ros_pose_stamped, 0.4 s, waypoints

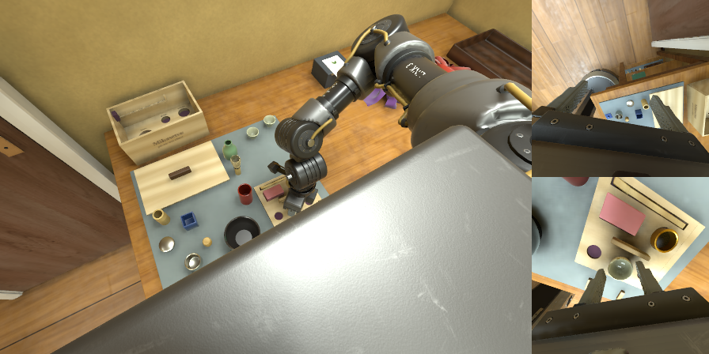R 297 -243 55, 0 0 -100, 59 -81 0, 53. L 411 371 318, 0 0 -100, 84 -54 0, 110. Base. Head -30 62. Camera 106 -32 738, 41 -23 -88, -50 -87 0
right_pose: {position: {x: 0.2968, y: -0.2433, z: 0.0554}, orientation: {x: -0.950, y: -0.311, z: 0.000, w: 0.002}}
right_gripper: {position: 0.0535}
left_pose: {position: {x: 0.4112, y: 0.3709, z: 0.3178}, orientation: {x: 0.878, y: 0.479, z: 0.000, w: 0.000}}
left_gripper: {position: 0.1100}
base: {forward: 0.0000, left: 0.0000, turn_left: 0.000}
head: {pan: -0.522, tilt: 1.082}

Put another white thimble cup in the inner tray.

right_pose: {position: {x: 0.4404, y: -0.2889, z: 0.0787}, orientation: {x: -0.951, y: -0.311, z: 0.001, w: 0.001}}
left_pose: {position: {x: 0.4111, y: 0.3712, z: 0.3177}, orientation: {x: 0.878, y: 0.479, z: 0.000, w: 0.000}}
